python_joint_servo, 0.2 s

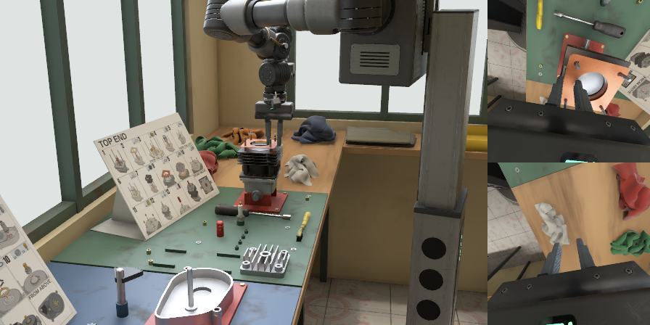R joints 108 39 -127 110 -61 4 -122, 489 -310 1090, 0 0 -100, 98 18 0, 30. L joints 88 -7 -113 102 -69 -7 122, 385 -20 1007, 1 2 -100, 97 22 1, 21. Torso joints 922. Base. Camera -261 1545 1435, 41 -87 -28, -90 -43 -1
right.servo_j([1.884, 0.684, -2.222, 1.928, -1.072, 0.073, -2.134])
right.gripper.move(0.030)
left.servo_j([1.537, -0.127, -1.975, 1.786, -1.202, -0.117, 2.124])
left.gripper.move(0.021)
torso.move(0.922)
base.move(0.000, 0.000, 0.000)

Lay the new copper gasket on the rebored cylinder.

right.servo_j([1.876, 0.683, -2.224, 1.924, -1.067, 0.066, -2.137])
left.servo_j([1.521, -0.129, -1.984, 1.776, -1.199, -0.132, 2.118])
left.gripper.move(0.018)
torso.move(0.926)
